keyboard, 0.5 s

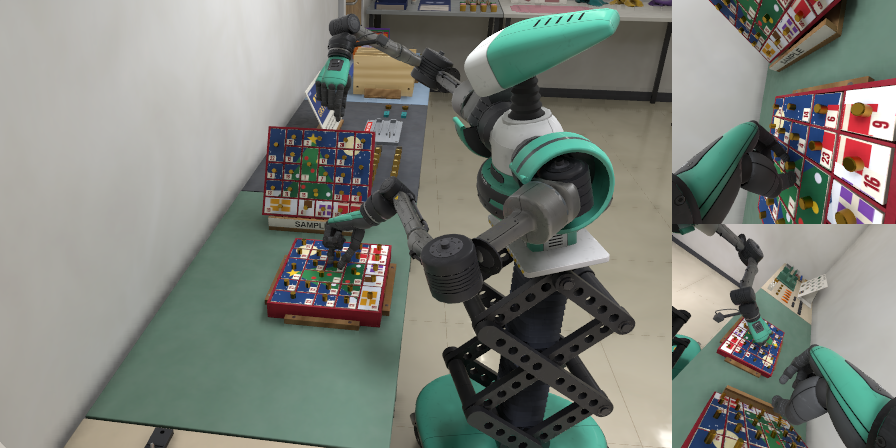R 9 508 1568, 1 100 0, -27 0 -96, 9, tips 15 30 124, 16 64 125, 7 43 74, -10 40 66, -21 39 59. L -1 773 1298, -35 86 -36, 73 0 -68, 7, tips 15 -30 125, 15 -61 126, 6 -44 68, -10 -42 61, -22 -41 55. Base. Camera 826, 0 46 89, 100 0 0

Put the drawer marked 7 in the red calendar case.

L> r10 z2 thumb 1 -1 -1 index 0 1 -1 middle 0 1 5 ring 0 0 3 little 1 1 3
